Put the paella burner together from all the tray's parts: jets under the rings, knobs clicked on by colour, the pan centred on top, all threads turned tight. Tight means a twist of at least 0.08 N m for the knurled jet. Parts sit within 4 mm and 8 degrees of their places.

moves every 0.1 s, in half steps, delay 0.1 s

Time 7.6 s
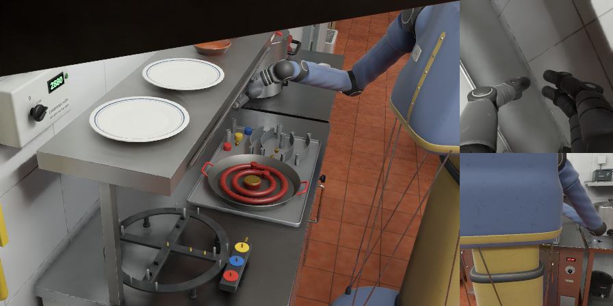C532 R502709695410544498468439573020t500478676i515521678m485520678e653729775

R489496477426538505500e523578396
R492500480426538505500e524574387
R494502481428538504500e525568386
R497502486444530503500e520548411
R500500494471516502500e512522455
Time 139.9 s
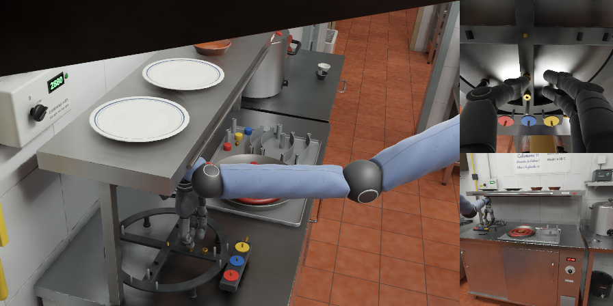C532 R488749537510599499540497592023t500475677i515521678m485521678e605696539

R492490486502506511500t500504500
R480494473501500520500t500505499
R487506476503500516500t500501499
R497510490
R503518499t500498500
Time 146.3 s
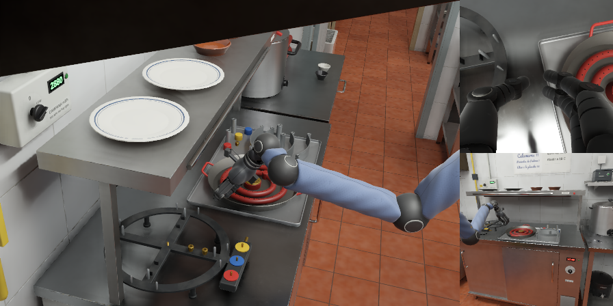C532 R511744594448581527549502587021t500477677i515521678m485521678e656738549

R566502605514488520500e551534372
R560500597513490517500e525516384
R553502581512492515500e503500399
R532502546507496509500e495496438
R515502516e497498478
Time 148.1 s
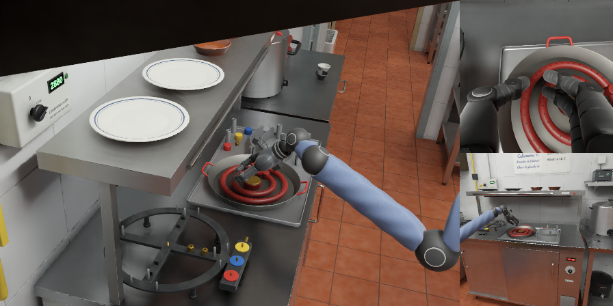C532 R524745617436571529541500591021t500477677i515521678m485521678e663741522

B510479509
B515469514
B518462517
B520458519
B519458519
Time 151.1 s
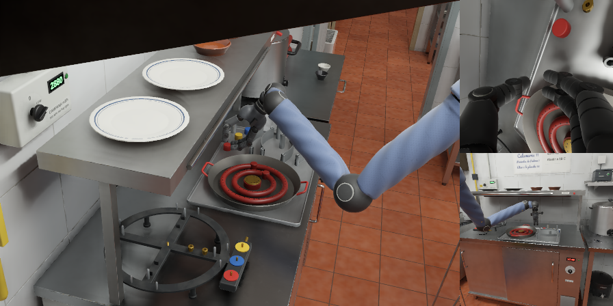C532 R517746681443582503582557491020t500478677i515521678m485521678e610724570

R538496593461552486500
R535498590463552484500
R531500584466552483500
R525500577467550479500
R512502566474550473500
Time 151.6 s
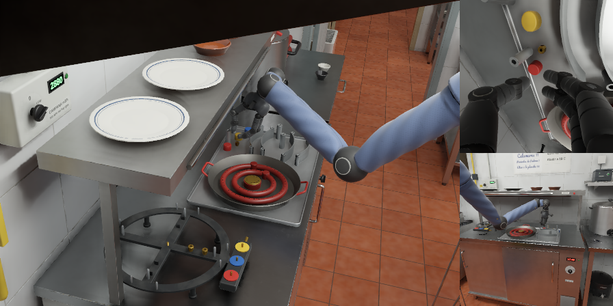C532 R525748704457590498571532438020t500478677i515521678m485521678e615718605

R500506551481546465500
R486518527487542459500e485428593
R480526508495536456500
R486540491500528460500
R497542486503520467500
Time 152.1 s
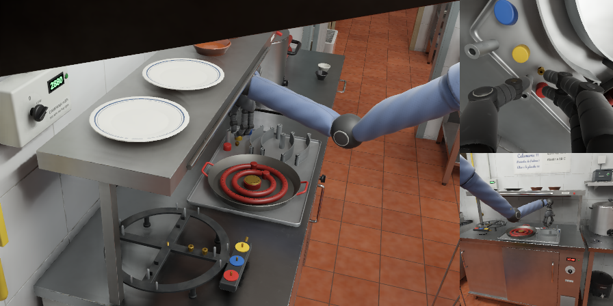C532 R522755711491600499549503413020t500478677i515521678m485521678e613701628

R501528485502510482500
hold
hold
hold
R503494499500500500500
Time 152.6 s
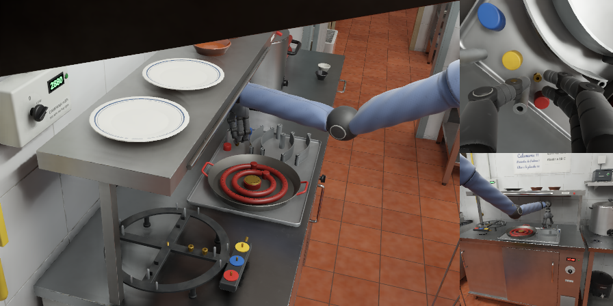C532 R522760710500600500545500411020t500478677i515521678m485521678e611699629

hold
R504506499
R506526502
R506530502
R505514498
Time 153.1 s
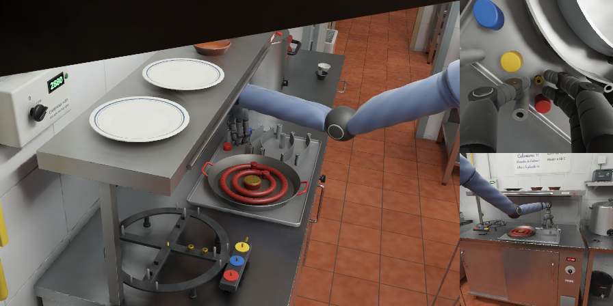C532 R522765711500600500545500411020t500478677i515521678m485521678e608698626

hold
hold
hold
Rt500505500i500495500m500495500
hold
Rt500505500
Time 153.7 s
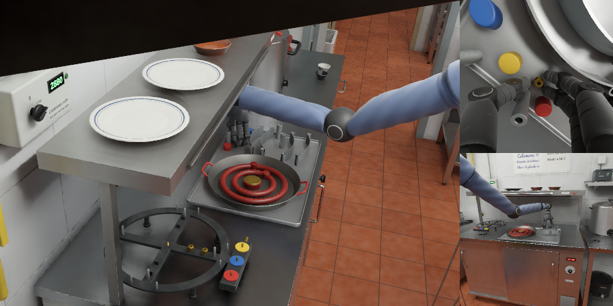C532 R522765711500600500545500411017t500480677i515519678m485519678e608698626

Rt500505500i500495500m500495500
Rt500505500i500495500m500495500
Rt500505500i500495500m500495500
Rt500505500i500495500m500495500
Rt500500499i500500499m500495500
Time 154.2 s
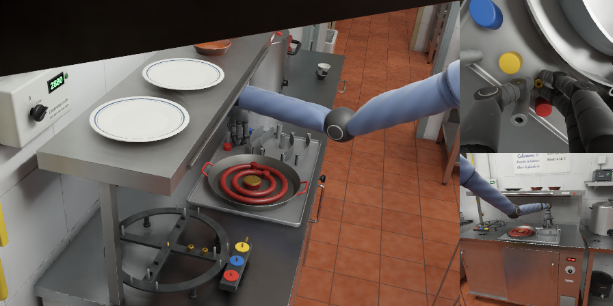C532 R522765711500600500545501411005t500486677i515513678m485513678e608698626

Rm500494500
Rt500504498i500497499m500498499
Rt500507498i500495499
hold
R502478501503500510500t500505499
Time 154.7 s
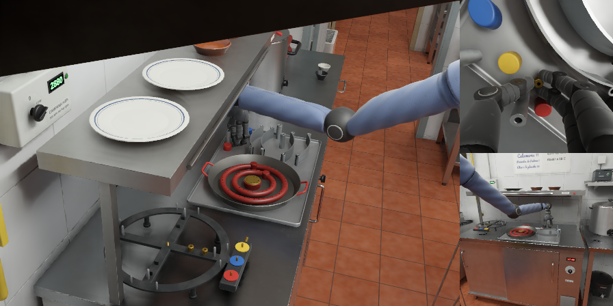C532 R522765710500600500545500411002t500487676i515513678m485510678e608698626

R501444504509498529500i500496499m500498499
R506424500515494542500i500495498
R516430485518488543500
R519448471520484539500
R515460459522480534500
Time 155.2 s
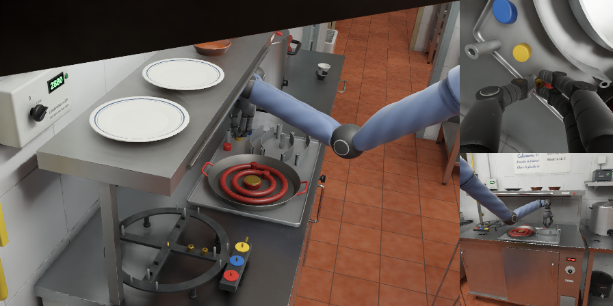C532 R522752709471595509548523415002t500487677i515513678m485510678e616716609

R500468442526474529500
R490474428528472523500
R480476414532468518500
R472478401536464513500
R464482389535460509500
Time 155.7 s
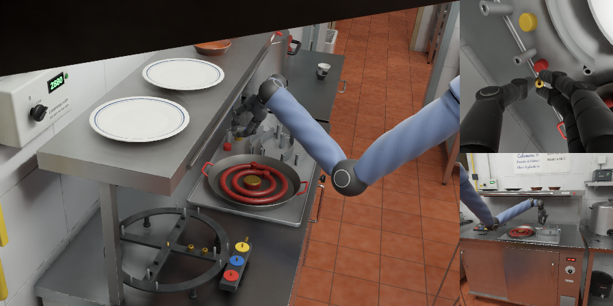C532 R520744693446582519558553438002t500487677i515513678m485510678e608723568

R461486386535458502500
R462492388537458499500e513510388
R464494389535460498500e524512398
R465496391533460497500e531514415
R467496392534460495500
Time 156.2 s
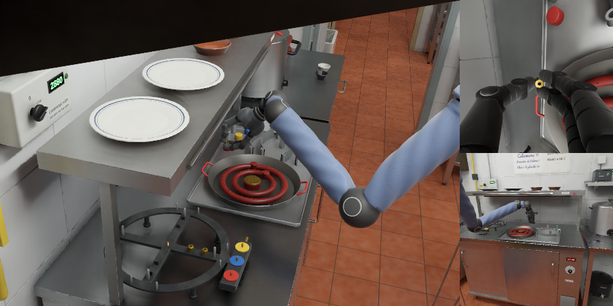C532 R510742663438575523573566483002t500487677i515513678m485510678e614727540

R468496395534462493500
R468498395532462493500
R468496395531460492500
R468496395531460490500e556530497
R471494398533460491500e558532515
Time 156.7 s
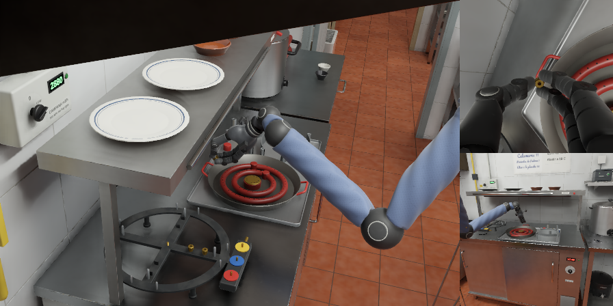C532 R501742635436573523576558529002t500487677i515513678m485510678e631736534

R471494400533460491500e554530528
R469492397531460490500
R469492397529462489500
R470490395532462488500
R471488398532460488500
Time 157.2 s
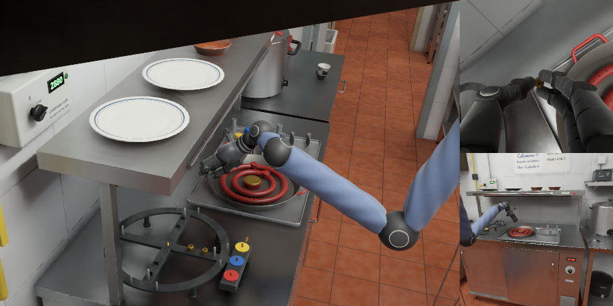C532 R493741610435573523566538565002t500487677i515513678m485510678e643743545

R471488398530460488500e502500577
R471486398528460487500e486492580
R470486395529460485500e470482576
R470486395527460484500e456474563
R471486398524460481500
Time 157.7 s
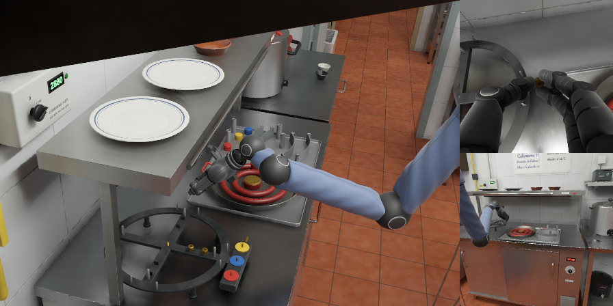C532 R485740580437574522537504593002t500487677i515513678m485510678e640741576

R471488398523460479500
R469494397519460477500
R469500399514460473500
R469506404510462467500
R469510410506464462500
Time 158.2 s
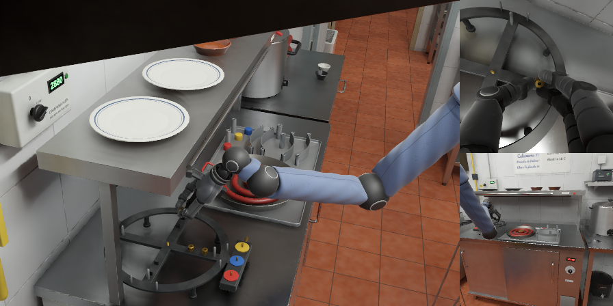C532 R477741553447583517501481598002t500487677i515513678m485510678e623732577

R469518421499466457500
R472524432492468452500
R475520457488472445500
R478506484488476440500
R487494500489484454500
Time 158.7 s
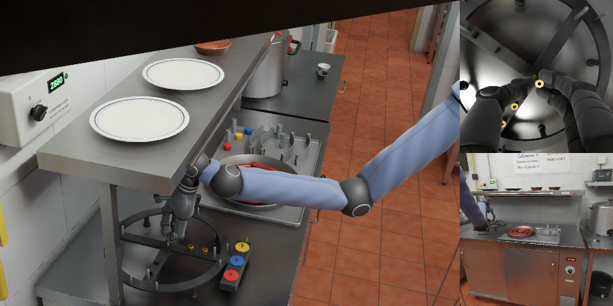C532 R470748536485599504466491594002t500487677i515513678m485510678e600717553

R498492499
hold
hold
hold
hold
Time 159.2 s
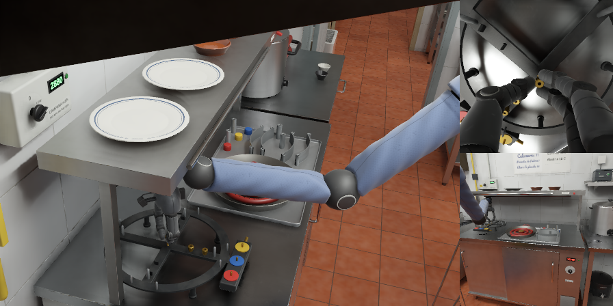C532 R470748536500600500461500592002t500487677i515513678m485510678e596713551

R500500500
R499500502
hold
hold
R504494499
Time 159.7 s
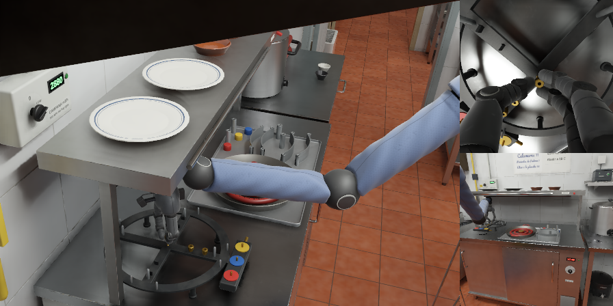C532 R469748536500600500461500592002t500487677i515513678m485510678e595713551

hold
R503498499
R503500497503500499500
R504502495
R504504495
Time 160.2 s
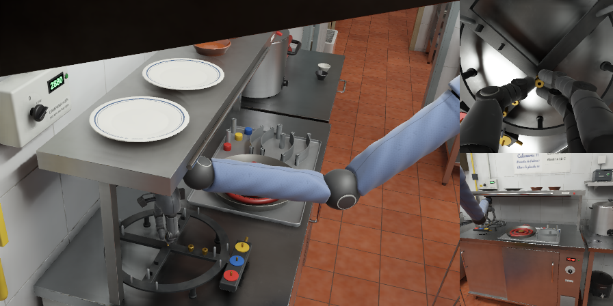C532 R469749536500600501461499592002t500487677i515513678m485510678e595713552

R504508495
R503510497
R503510499
R503506499t500502499m500499499
hold
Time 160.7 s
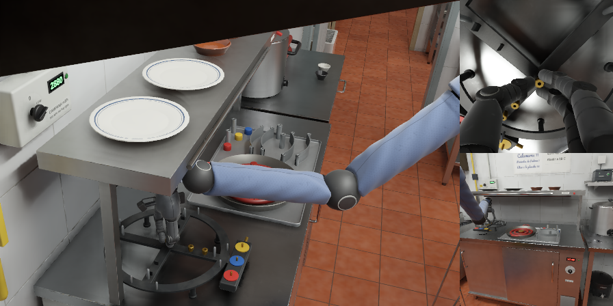C532 R469752536500600501461499592002t500487677i515513678m485510678e596713551

Rt500503499
hold
hold
hold
R503494497
R505492498
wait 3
Rt500501499i500498499m500499500
Rt500499500i500501500m500501500
Rt500498500i500502500m500502500
Rt500497500i500503500m500503500
Rt500495500i500503500m500504500
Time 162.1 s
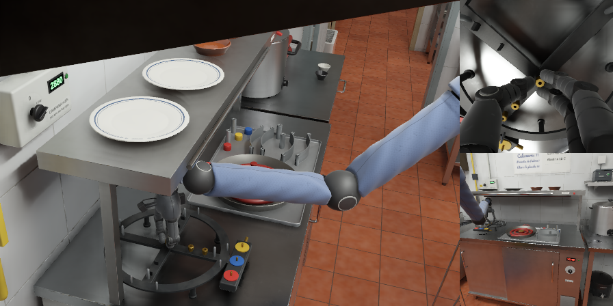C532 R470752536500600501461499592006t500486677i515516679m485512678e596713551

R503496499t500492500i500507499m500509500
Ri500507499m500509500
Rm500506500
Ri500501500
Ri500498500
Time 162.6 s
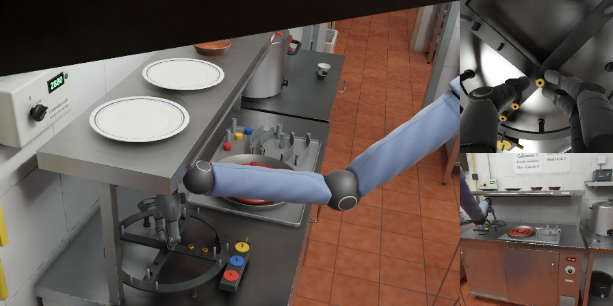C532 R470752536500600501461499592022t500478677i515523678m485521678e596713551

R503482499
R503464499
R496466516505500510500
R488484538508498524500
R485496535508464524500
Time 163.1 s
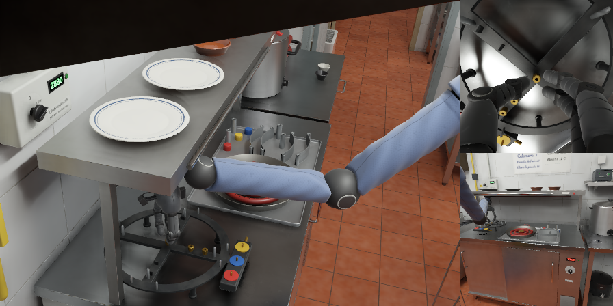C532 R468747540492600504461493592021t500478677i515521678m485521678e598715555

R485494507510418512500
R486494486511388504500
R489496477512378502500
R493498478510380502500
R500496477510378502500
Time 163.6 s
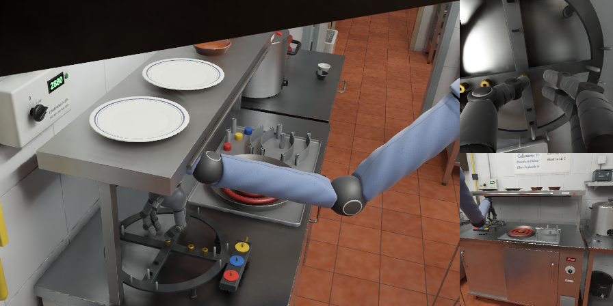C532 R464747538483599501404484521021t500478677i515521678m485521678e601718549

R504494478510380502500
R508496477510380502500
R511496481510380502500
R518498481511380500500e480476463
R520498486513380500500e474472465
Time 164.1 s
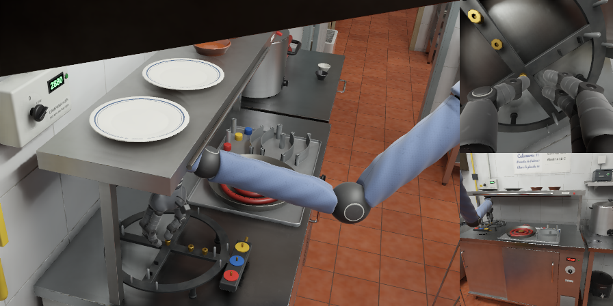C532 R466747533485599494439486422021t500478677i515521678m485521678e600716538

R521498489511382500500e473470469
R517496494506414500500e479476482
R510496497503462499500e484484496
Re488490509
hold
